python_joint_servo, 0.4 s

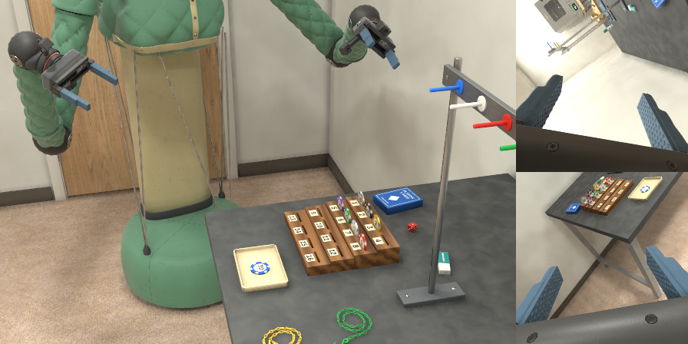R joints 4 19 21 134 -112 85 -9, 614 -323 250, 66 63 -40, 58 -77 -27, 93. L joints -2 42 6 130 38 -39 -128, 710 383 258, 94 -30 -15, 13 74 -66, 84. Torso joints 695. Camera 2045 -496 774, -82 32 -47, 38 92 -4
right.servo_j([0.070, 0.328, 0.371, 2.346, -1.959, 1.489, -0.161])
right.gripper.move(0.093)
left.servo_j([-0.031, 0.726, 0.102, 2.261, 0.672, -0.684, -2.232])
left.gripper.move(0.084)
torso.move(0.695)

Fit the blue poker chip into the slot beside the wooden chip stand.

right.servo_j([0.227, 0.332, 0.143, 2.215, -2.243, 1.522, -0.039])
right.gripper.move(0.085)
left.servo_j([0.087, 0.576, 0.064, 2.241, 0.630, -0.876, -2.034])
left.gripper.move(0.071)
torso.move(0.696)
